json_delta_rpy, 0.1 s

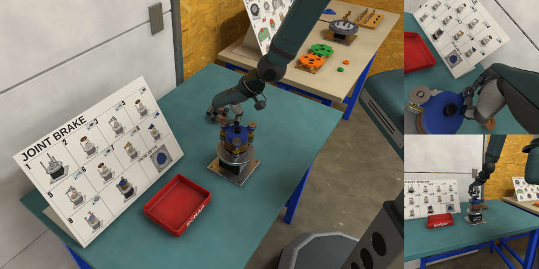R 252 509 155, 0 0 -100, 38 92 0, 9, tips 18 29 106, 18 63 108, 7 44 71. Base. Camera -464 642 790, 73 -7 -69, -10 -100 0

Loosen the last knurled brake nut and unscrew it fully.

{"arm": {"position": {"x": 0.0, "y": 0.3, "z": 0.3}, "rotation": {"roll": -0.6, "pitch": -1.8, "yaw": 3.1}, "grip": 0.00}}
